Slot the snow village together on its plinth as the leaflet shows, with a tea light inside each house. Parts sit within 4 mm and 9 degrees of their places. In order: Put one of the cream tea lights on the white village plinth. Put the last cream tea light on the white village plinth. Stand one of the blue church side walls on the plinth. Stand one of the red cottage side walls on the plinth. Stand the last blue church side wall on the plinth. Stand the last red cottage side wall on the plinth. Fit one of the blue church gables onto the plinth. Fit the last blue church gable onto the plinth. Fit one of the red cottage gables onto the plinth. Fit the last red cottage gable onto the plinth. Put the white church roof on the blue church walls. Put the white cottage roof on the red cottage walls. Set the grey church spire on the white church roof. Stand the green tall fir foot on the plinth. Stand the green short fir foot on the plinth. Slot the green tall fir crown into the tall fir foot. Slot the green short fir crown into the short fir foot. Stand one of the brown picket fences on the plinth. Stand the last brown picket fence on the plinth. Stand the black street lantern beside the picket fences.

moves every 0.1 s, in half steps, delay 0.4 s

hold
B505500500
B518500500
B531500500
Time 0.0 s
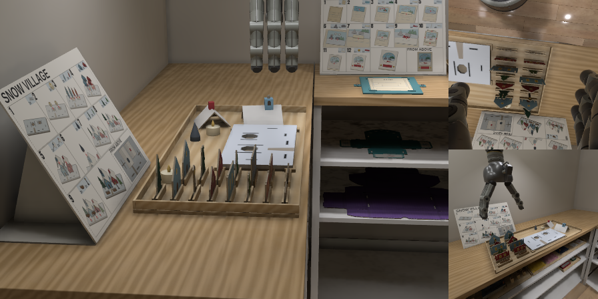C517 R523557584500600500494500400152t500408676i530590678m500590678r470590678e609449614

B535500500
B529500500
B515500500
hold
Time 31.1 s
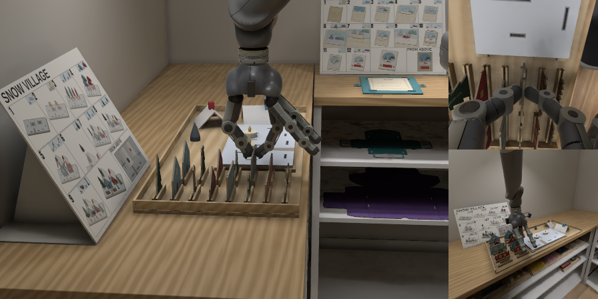C517 R514610605500600500599500488000t500487676i530625657m500511679r470619662e583477576

R498462506501472498500t500527485i500492506m500459473r500496503e511484505
R498460511499466497500t500526485i500492506r500497502
R498464518499462497500i500492505
R493468524501462498500i500492505r500499501
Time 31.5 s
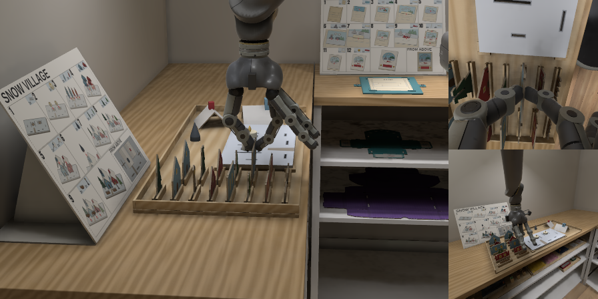C517 R514604606500600500600500493000t500490675i530619662m500509677r470613666e586473576

R492474529501464498500i500492505
R495478533501464498500i500492505
R494484537499464497500
R493488539501462498500
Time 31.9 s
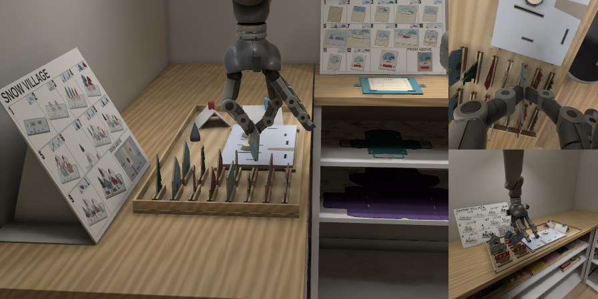C517 R513596609501600500598499520000t500490675i530609669m500509677r470607671e587469580

R492492540501462498500
R492494540501464498500
R492498540501464498500
R493502539501464498500
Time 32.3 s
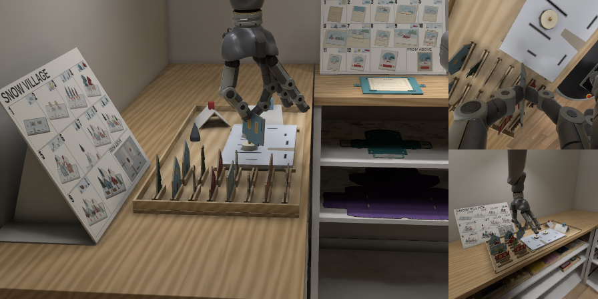C517 R512592616503600501589497546000t500490675i530601674m500509677r470608670e585467586

R493504539503464499500
R493508539503462499500
R494514537501462498500
R494520534501464498500
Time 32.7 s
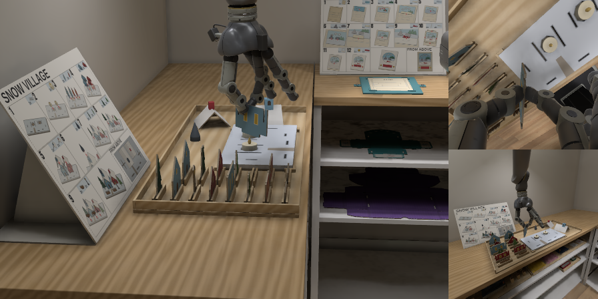C517 R510591625503600503572495570000t500490675i530600675m500509677r470608670e582466591

R492526529502464501500
R495532521502464501500
R499536516503464499500
R499538512503464499500
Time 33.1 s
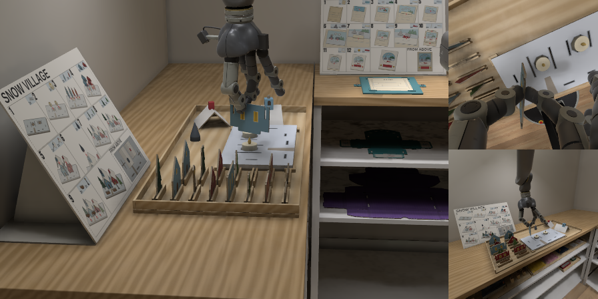C517 R509594633504600505549494587000t500490675i530600675m500509677r470608670e578467595

R499530504502474501500
R502522501502486501500
hold
R500504500
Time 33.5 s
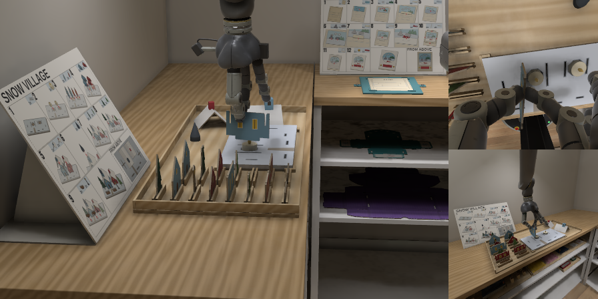C517 R508601638502600507522492597000t500490675i530600675m500509677r470608670e574470598

hold
hold
R500502500498500499500
R500506500499498497500
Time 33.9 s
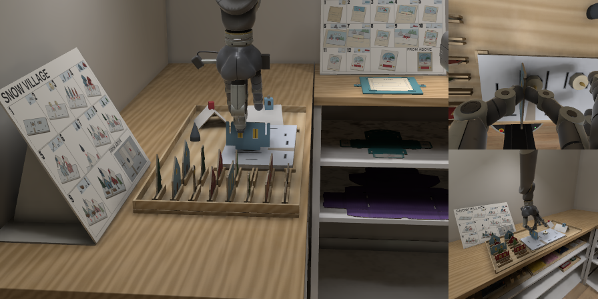C517 R508605638501600508512492599000t500490675i530600675m500509677r470608670e573471598

R500508500
R500508500
R500508500
R500510500
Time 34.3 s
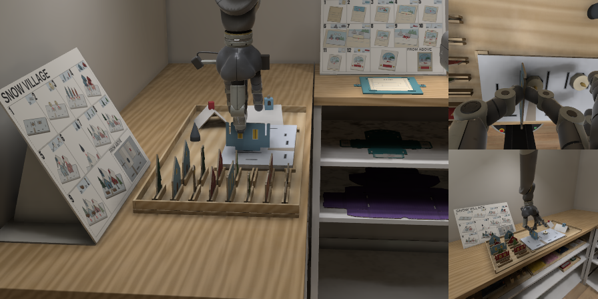C517 R508606638502600508512492599000t500490675i530600675m500509677r470608670e572472598

R500510500
R502510501
R502506501
hold
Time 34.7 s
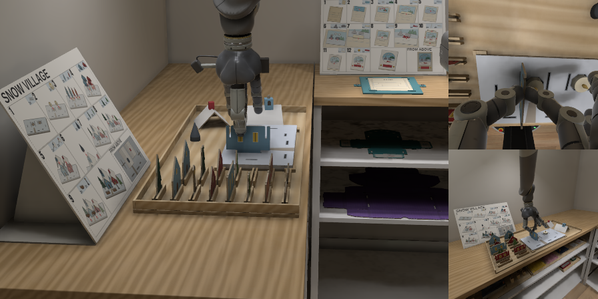C517 R508608638502600508512492599000t500490675i530600675m500509677r470608670e571473598

hold
Rt500513494m500477489
Rt500499500m500499500
Rt500498500m500501500
Rt500498500m500502500
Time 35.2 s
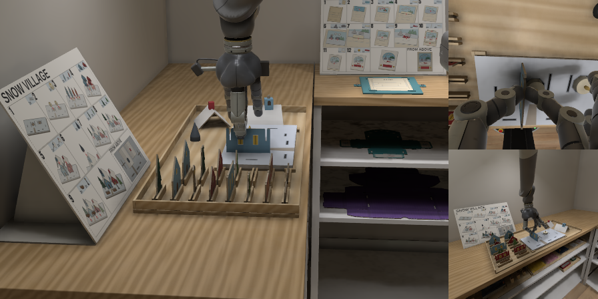C517 R508609638502600508512492599000t500489675i530600675m500509678r470608670e571474598

Rt500497500m500503500
R500500500t500495500i500507496m500505500r500505497
Rt500494500i500514491m500505500r500509494
R500498500t500496501i500519487r500511491
Ri500517488r500510492
Ri500512491r500509493
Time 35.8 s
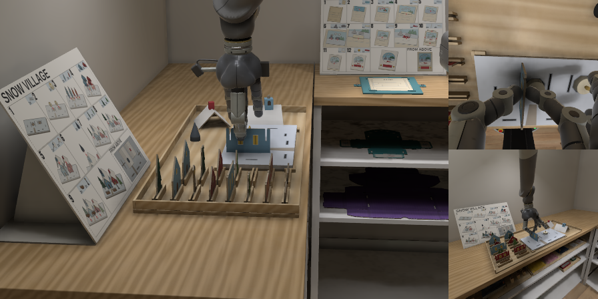C517 R508609638502600508512492599005t500486675i530601674m500513678r470609669e571474598

Rt500499500r500506495
Ri500503497
hold
Ri500503497
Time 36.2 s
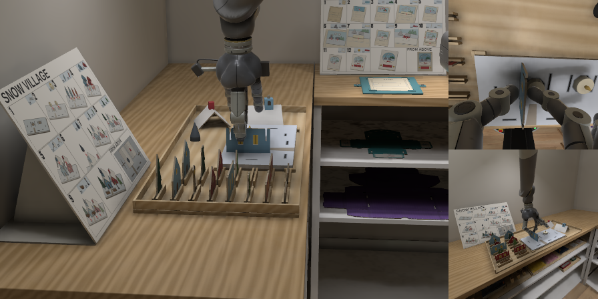C517 R508609638502600508512492599012t500481676i530621660m500517678r470622660e571474598

hold
hold
hold
Ri500504496
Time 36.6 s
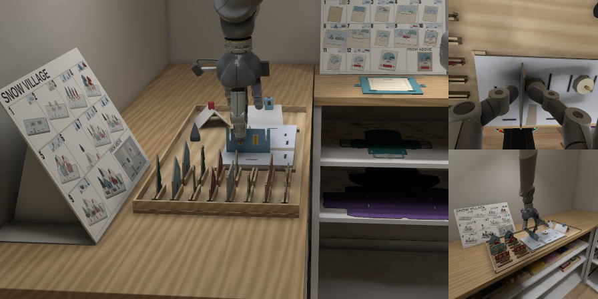C517 R508609638502600508512492599013t500481676i530621660m500517678r470624657e571474598

hold
hold
hold
R500486500500506500500
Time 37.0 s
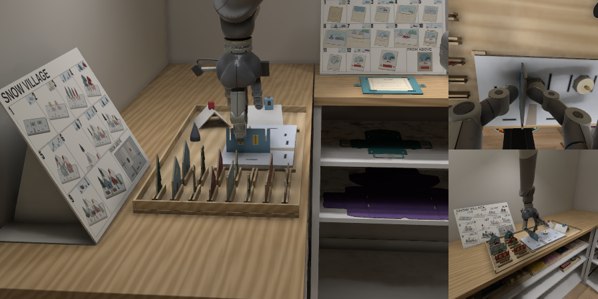C517 R508609638502600508512492599013t500481676i530622659m500517678r470624657e571474598

R500472500500512500500
R501458498499520502500
R502450497497530501500
R502444494497534501500
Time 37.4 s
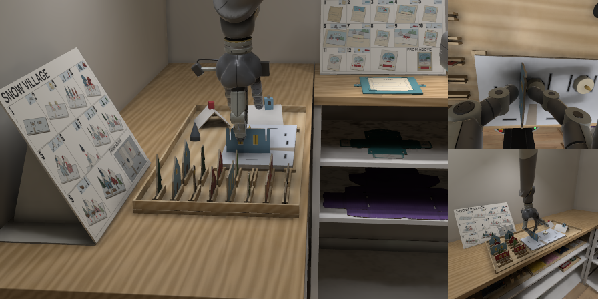C517 R508608638502600508513492599013t500481676i530622659m500517678r470624657e572473598

R503442492498534499500
R503442488498536499500
R507444483497536501500
R511450473499536502500
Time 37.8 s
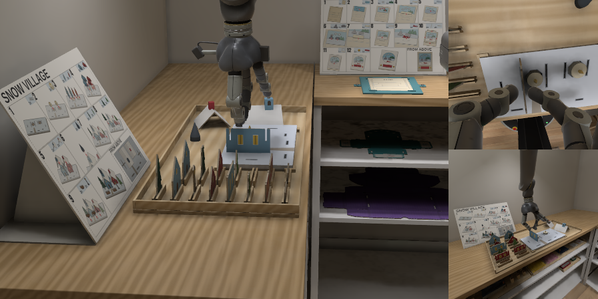C517 R508597637503600506534493594013t500481676i530622659m500517678r470624657e576468597

R512456465500536500500
R514470454498534499500
R516486448497534501500
R520504446499536502500
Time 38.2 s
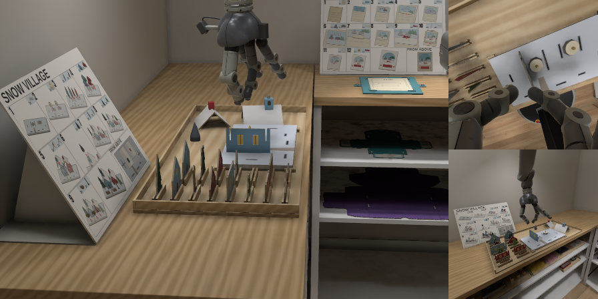C517 R510585633503600504558495581013t500481676i530622659m500517678r470624657e583463595

R520514446500536500500
R519522448500534500500
R518526449499534502500
R518530452499536502500
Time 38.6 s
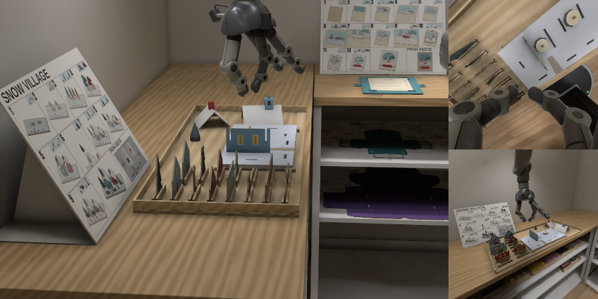C517 R513581622503600502578496562013t500481676i530622659m500517678r470624657e590460590

R518532452499536502500
R514536454499534502500
R517540458499534502500
R513544463499536502500
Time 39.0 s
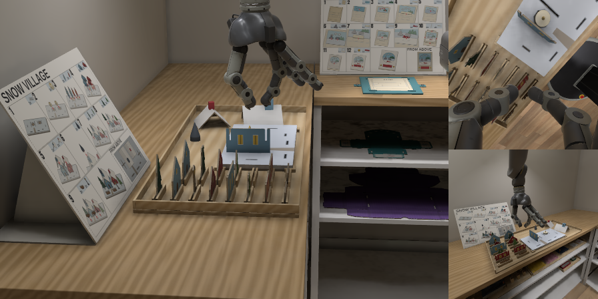C517 R517587611503600501592497538013t500481676i530622659m500517678r470624657e593462583

R513546467499534502500
R509550477499532502500
R506548485501530503500
R503538492501522503500
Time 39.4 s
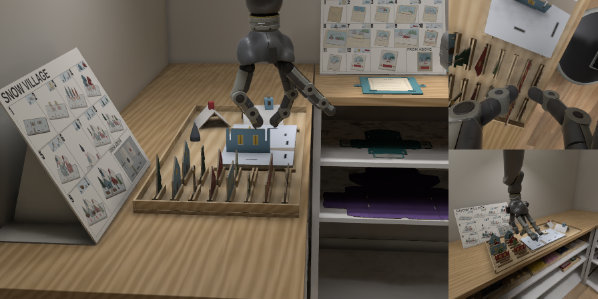C517 R521596601501600500599499512013t500481676i530622659m500517678r470624657e594466577

R502526497500512500500
R499512502
R499504502
hold
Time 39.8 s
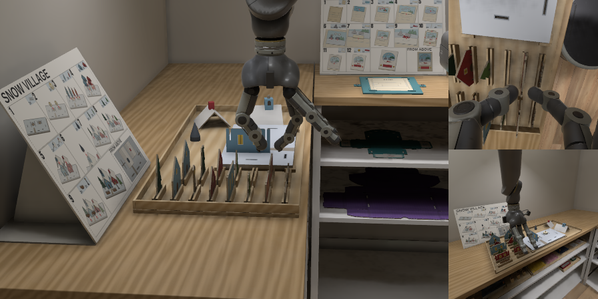C517 R522606598500600500599500490013t500481676i530622659m500517678r470624657e592472572

hold
R500506500i500503497
R498514499t500504499i500502498m500494498r500499500
R498522499t500502500i500503497m500498500r500500499
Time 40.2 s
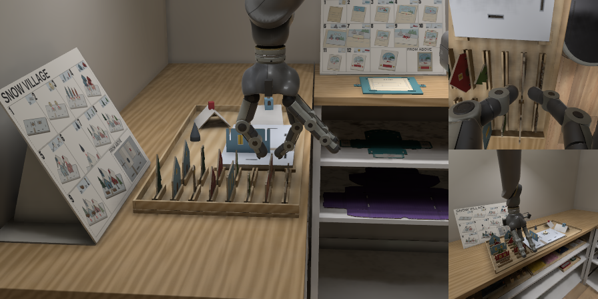C517 R522608598500600500599500488013t500481676i530622659m500517678r470624657e591473572

R501524498t500505498i500502498m500492497r500499500
R502522501t500499500i500504497m500502501r500502499
R501516503t500504499i500502498m500494498r500499501
R500508500499500502500t500499501i500504496m500503502r500501500
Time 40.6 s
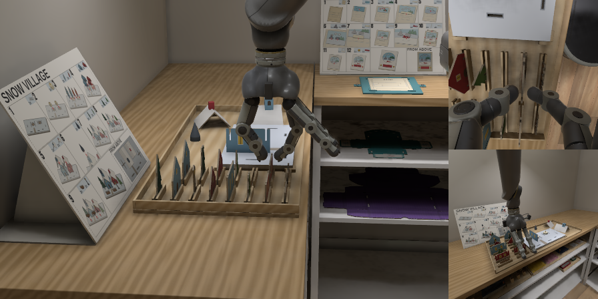C517 R522610597500600500599500488008t500483675i530621660m500514677r470623658e590474571

hold
hold
hold
Rt500503500m500496500
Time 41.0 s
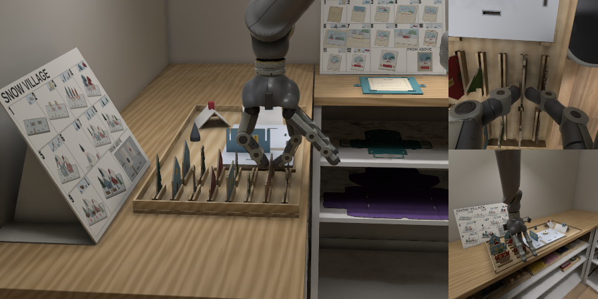C517 R522614597500600500599500488003t500485675i530623659m500511676r470623658e588476571

Rt500504500m500495500
Rm500495500
Rt500504500m500495500
Rt500504499i500499501m500492497
Rt500514493i500494505m500476487r500497503
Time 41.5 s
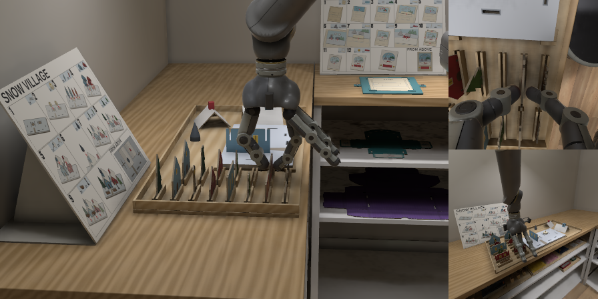C517 R522614597500600500599500488005t500485676i530625657m500513678r470625657e588476571

Rt500524486i500493506m500463475r500493506
Rt500527484i500492506m500460472r500492507
R499498502t500527485i500492506m500459473r500492506
R499486502i500492506r500492506
R500474500500498500500i500492505r500492506
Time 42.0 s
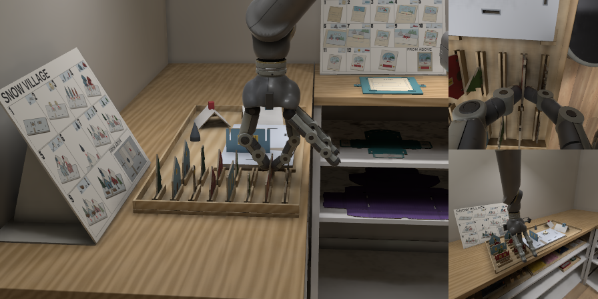C517 R522614597500600500599500488000t500488675i530622659m500508678r470623658e588476571

R499460502500490500500i500492505r500492505
R498448506501480498500i500492505r500493505e522476507
R498440513501472498500i500492505r500496502e521470515
R498440525501466498500i500492505r500496502e516466523
